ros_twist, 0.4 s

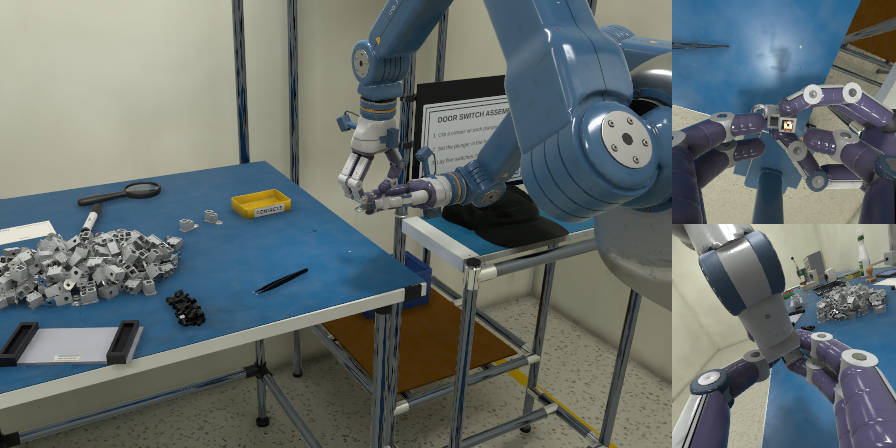R 582 167 128, 0 100 0, 95 0 -31, 4, tips 0 -10 145, 12 14 148, -12 8 145. L 579 172 142, 7 -2 -100, 29 -96 4, 30, tips 0 24 129, 12 -22 131, -12 -23 131. Camera -349 734 564, 81 -43 -40, -46 -89 1

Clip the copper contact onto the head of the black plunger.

right_twist: {linear: {x: 0.000, y: 0.000, z: 0.000}, angular: {x: 0.00, y: 0.00, z: 0.00}}
right_gripper: {position: 0.000}
right_thumb: {thumb_x: 0.000, thumb_y: 0.000, thumb_z: 0.000}
right_index: {index_x: 0.000, index_y: 0.000, index_z: 0.000}
right_middle: {middle_x: 0.000, middle_y: 0.000, middle_z: 0.000}
left_twist: {linear: {x: 0.002, y: -0.001, z: 0.010}, angular: {x: 0.00, y: 0.00, z: 0.00}}
left_gripper: {position: 0.030}
left_thumb: {thumb_x: 0.000, thumb_y: 0.000, thumb_z: 0.000}
left_index: {index_x: 0.000, index_y: 0.000, index_z: 0.000}
left_middle: {middle_x: 0.000, middle_y: 0.000, middle_z: 0.000}
